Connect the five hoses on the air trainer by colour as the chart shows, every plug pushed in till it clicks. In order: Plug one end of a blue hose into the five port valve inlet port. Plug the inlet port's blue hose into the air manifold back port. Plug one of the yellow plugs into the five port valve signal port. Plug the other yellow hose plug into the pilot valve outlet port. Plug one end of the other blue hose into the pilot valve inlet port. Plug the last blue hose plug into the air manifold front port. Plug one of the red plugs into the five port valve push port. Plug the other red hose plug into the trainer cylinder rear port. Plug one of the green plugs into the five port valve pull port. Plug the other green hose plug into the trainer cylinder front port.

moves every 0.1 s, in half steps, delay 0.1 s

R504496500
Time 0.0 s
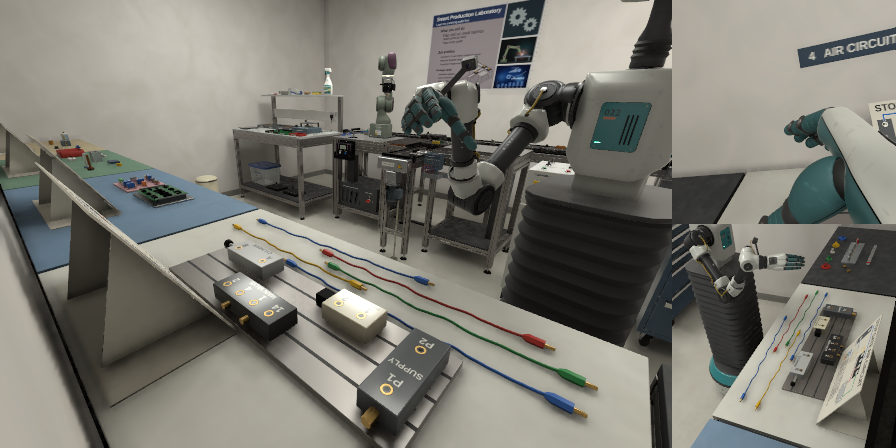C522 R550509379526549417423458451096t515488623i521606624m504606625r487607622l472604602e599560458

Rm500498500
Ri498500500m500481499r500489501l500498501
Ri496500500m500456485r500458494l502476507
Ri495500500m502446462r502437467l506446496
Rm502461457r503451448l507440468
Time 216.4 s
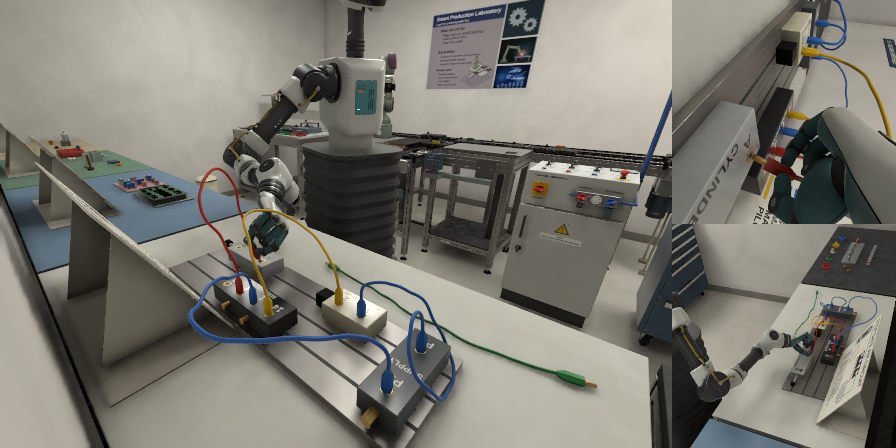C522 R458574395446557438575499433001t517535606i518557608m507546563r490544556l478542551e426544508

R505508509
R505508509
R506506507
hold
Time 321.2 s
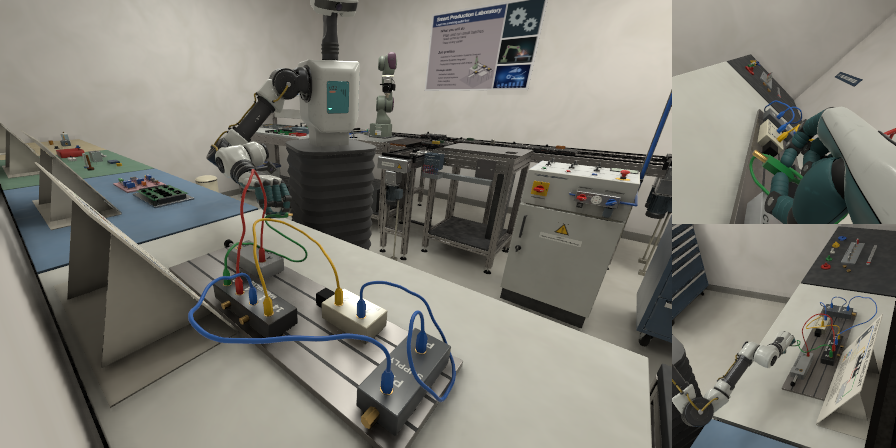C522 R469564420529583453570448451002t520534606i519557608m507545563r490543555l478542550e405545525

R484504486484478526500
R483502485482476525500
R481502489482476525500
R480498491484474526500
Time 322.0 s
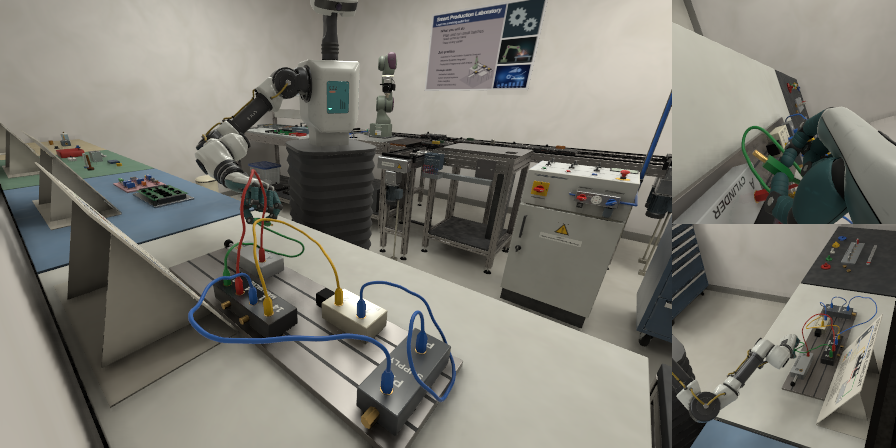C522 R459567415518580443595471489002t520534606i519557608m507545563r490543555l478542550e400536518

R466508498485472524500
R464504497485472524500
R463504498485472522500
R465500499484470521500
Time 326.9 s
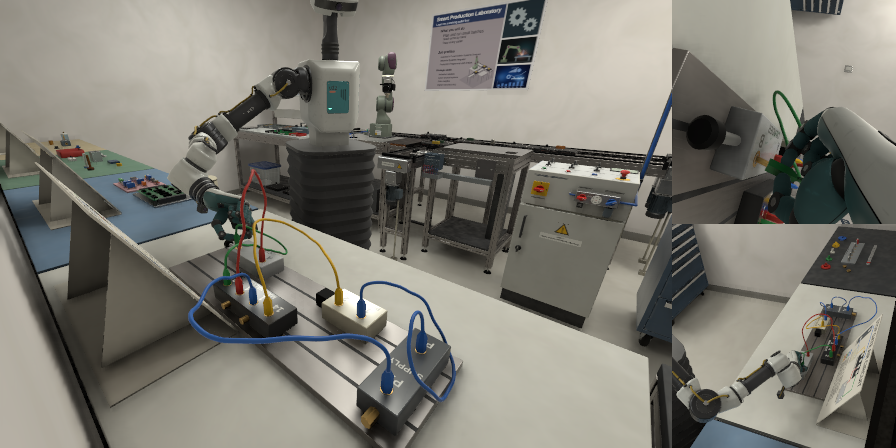C522 R445575412525557422595500530001t518535606i518557609m507545563r490543555l478542550e395530518

R500504515
hold
hold
hold
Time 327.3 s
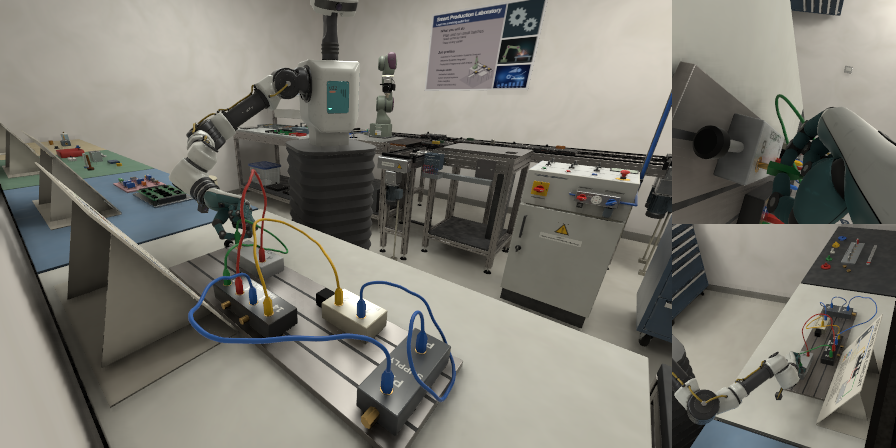C522 R445576414525557422595500530002t518535606i518558609m507545563r490543555l478542550e394529519

hold
hold
R500504504503500499500t501518490i504481487
R502506505504500495500t503524484i506476481r500500501
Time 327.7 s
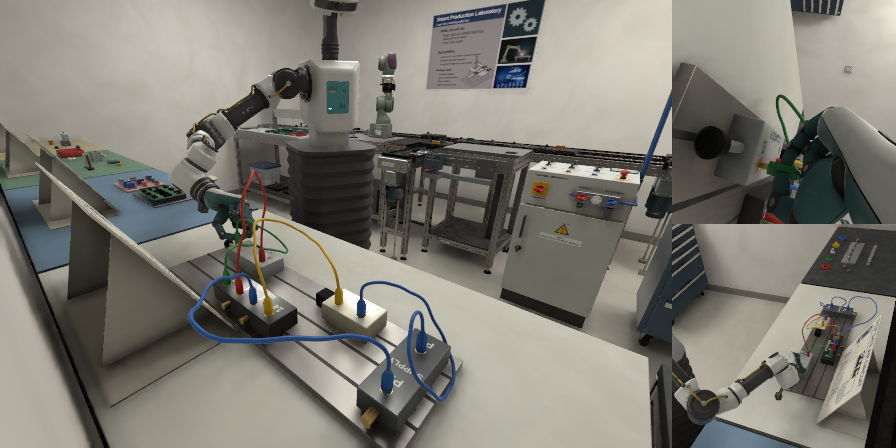C522 R445576414525557422595500530002t518535606i518558609m507545563r490543555l478542550e394529519

R500510504505500494500t503526482i506474479
R500510504t504527481
R501508503502500496500
R501504503t505527480i506473478
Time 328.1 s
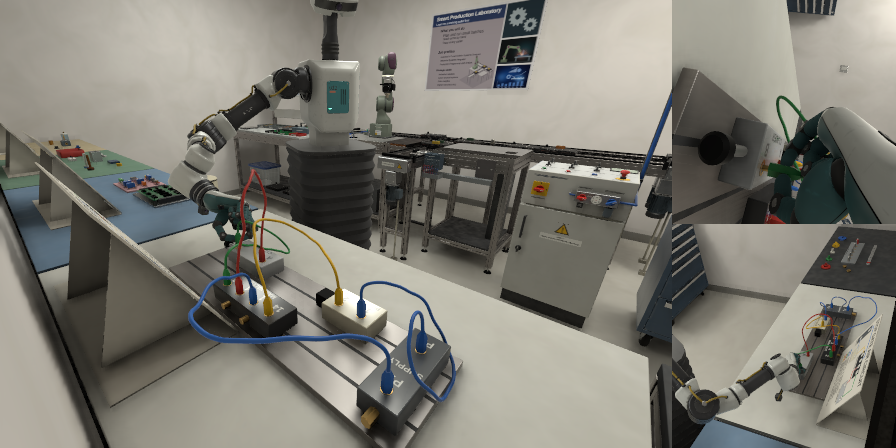C522 R445577414527558423595496530002t516535607i518557609m507545563r490543556l478542550e395530518

hold
hold
R499508502503500497500
R499512502504500491500
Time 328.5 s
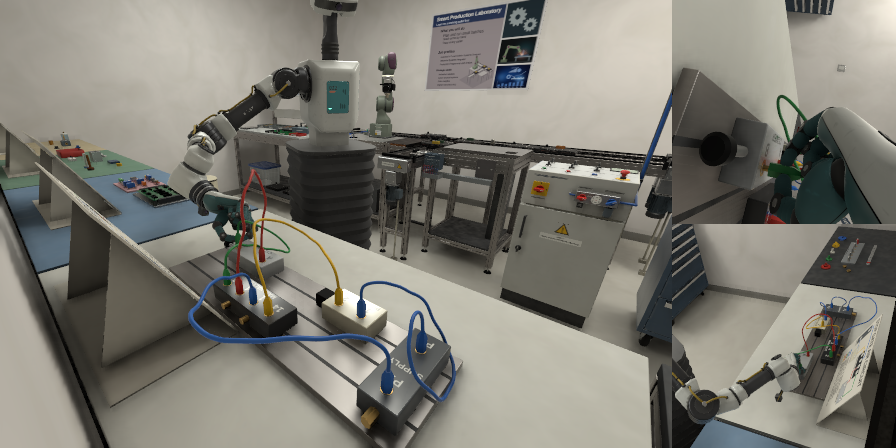C522 R445577414528558423595494530002t516535607i518558609m507545563r490543556l478542550e395530518

R499518502505500489500
R500522500505502489500
R500526500504500491500
R500528500504500491500
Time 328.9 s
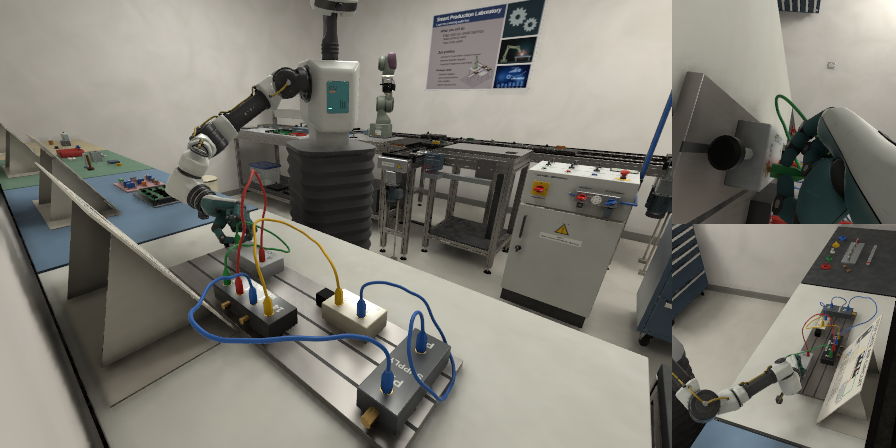C522 R445579414532557424595487530001t513535606i519558609m507545563r490543556l478542550e397532517

hold
hold
hold
R502508501
R502500501
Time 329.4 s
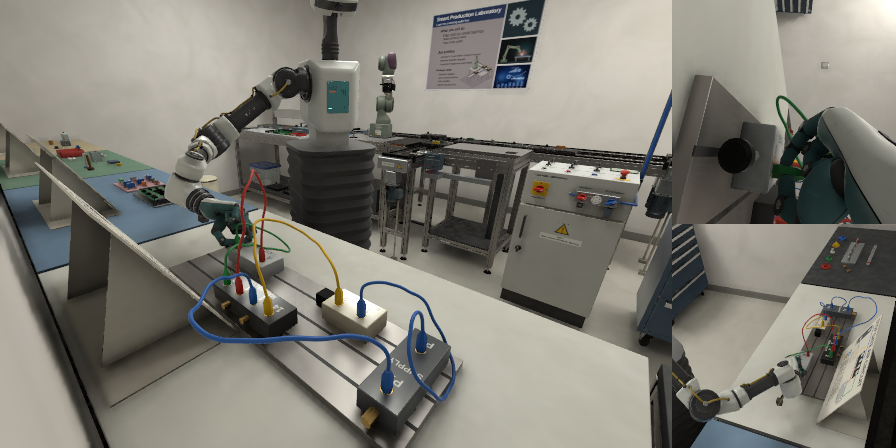C522 R445579414533557425594484530001t513535606i519558609m507545563r490543556l478542550e398533517

R502496501
R501494503
R501492503
hold
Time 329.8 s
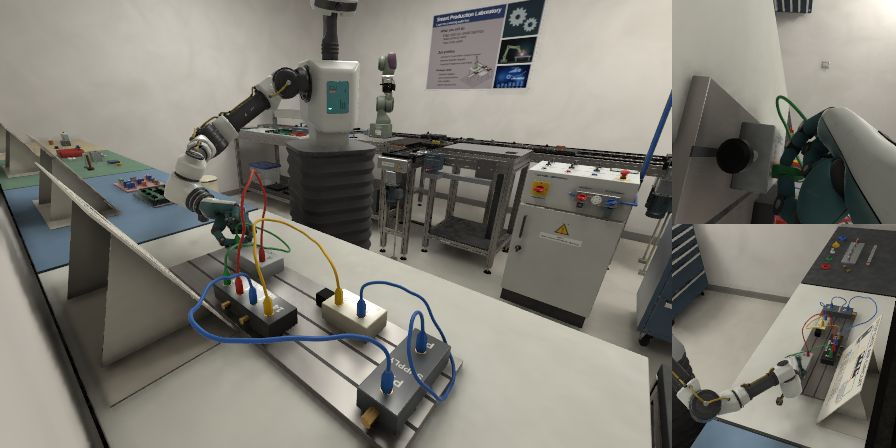C522 R445579414533557425594484530001t513535607i519558610m507545563r490543556l478542550e397532517

hold
Rt507524485i505475482m500500501l501499501
Rt504508500i501492498m500499505r500498504l500500503
Rt502484509i497517507m500499506r500496505l501498506
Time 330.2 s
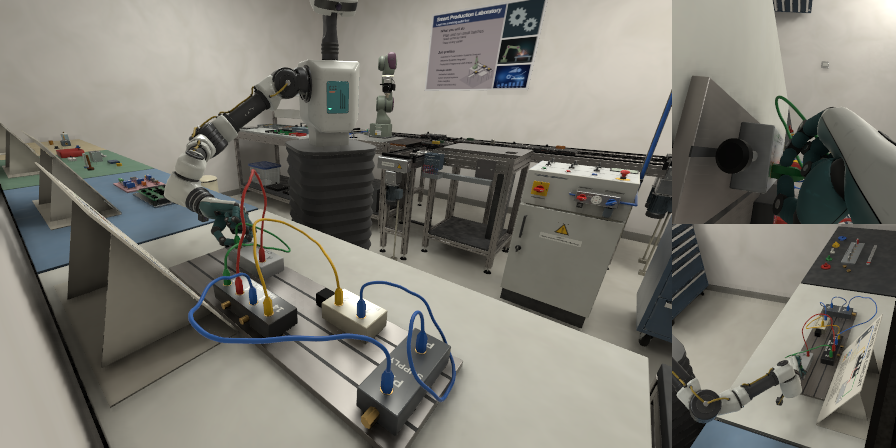C522 R445579414533557425594484530001t513535608i519557610m507545565r490542557l478542552e396531517

Rt501473509i496527507m500498508r500499505
Rt500472507i496532506m500499507r500500503l500499503
Rt499485502i498515502r500500502l500500502
Rt500496500i500503500r500500503
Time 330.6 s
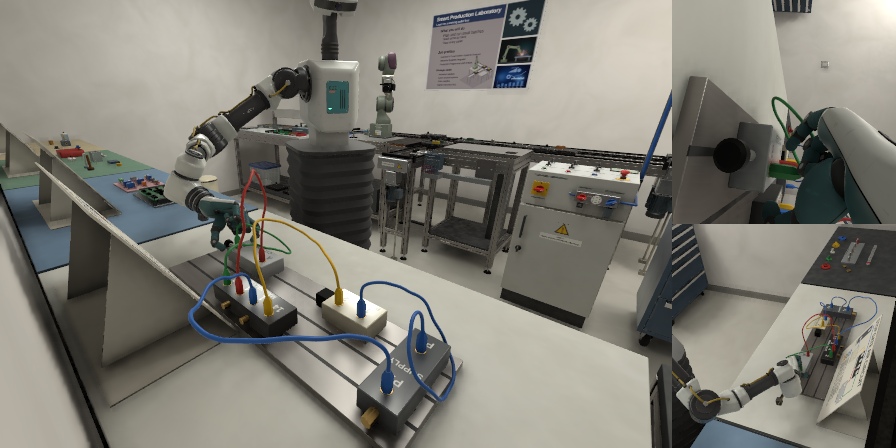C522 R445579414533557425594484530043t515508618i515588618m507543574r490540563l478540557e396531517

Rr500500503l500500502
R501496503t500501500i500498500r500500504
Rt500501500r500500504l500499501
R498490510
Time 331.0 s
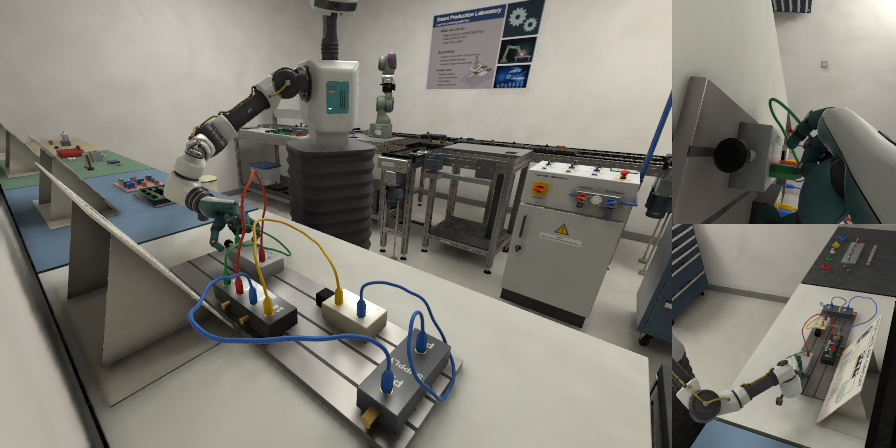C522 R444579415533557425594484530041t515508617i515586618m507543574r490540567l478540559e396531517

R493480525502498501500
R482462540505492504500r500500499
R470444550507484510500
R466436546509476515500r500500498
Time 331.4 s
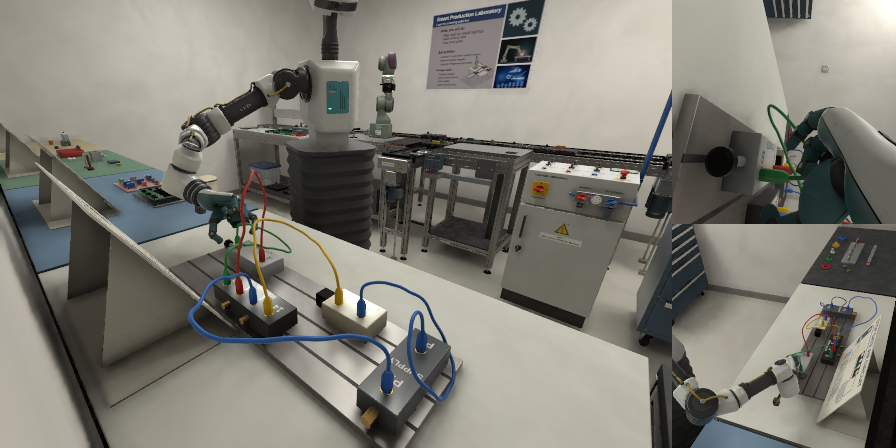C522 R441573421535560428593486534041t515508617i515585618m507543574r490540567l478539559e388518519

R469440539511472518500
R473448529512468521500
R476454524512466521500
R477460520510468520500
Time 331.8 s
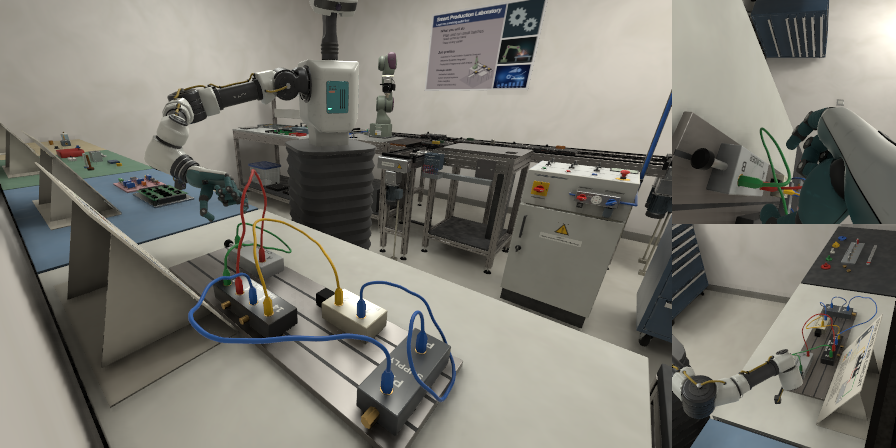C522 R435563428540570441585495552041t515508617i515585618m507543574r490540566l478539559e384504516

R481464518509472519500
R489474515507480514500
R496486509
hold
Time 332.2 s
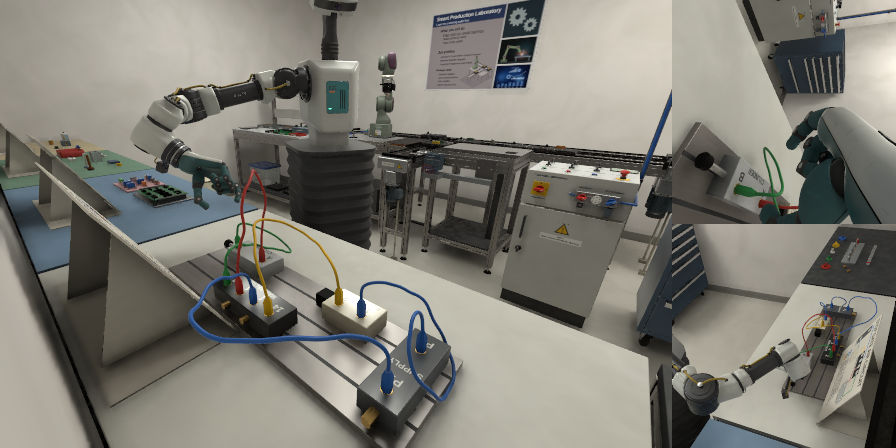C522 R432558431541576450577500563041t515508617i515585618m507543574r490540566l478539559e385504514

hold
hold
hold
hold
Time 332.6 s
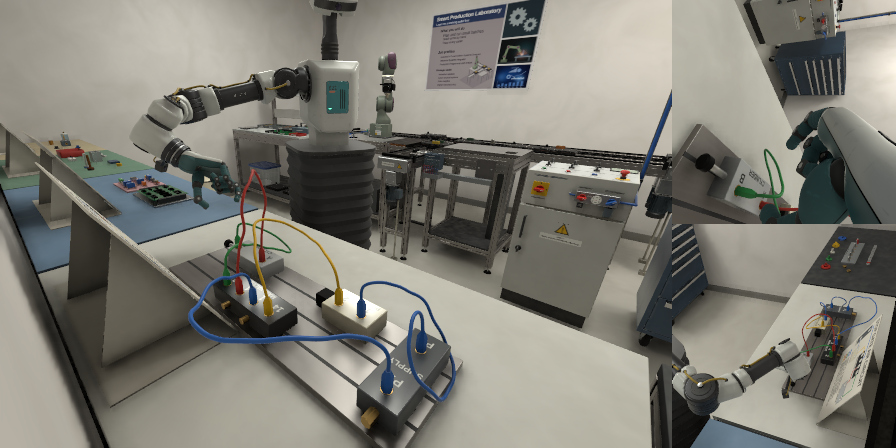C522 R432558431541576450577500563041t515508617i515585618m507543574r490540566l478539559e385504514

hold
hold
hold
hold
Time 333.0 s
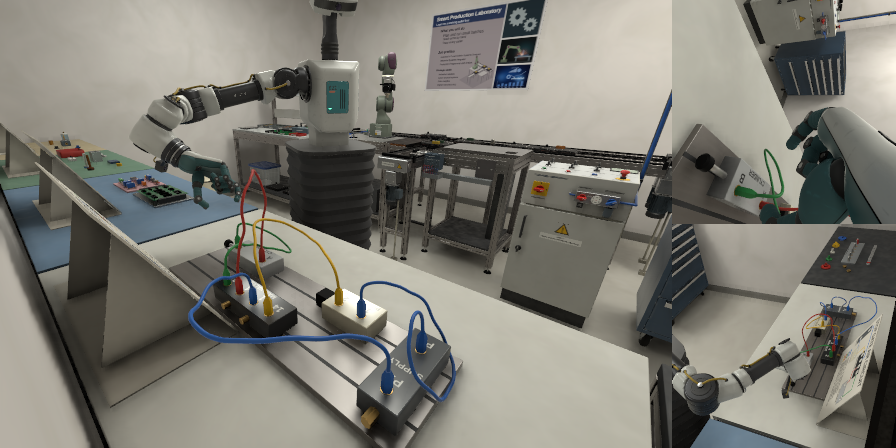C522 R432558431541576450577500563041t515508617i515585618m507543574r490540566l478539559e385504514

done
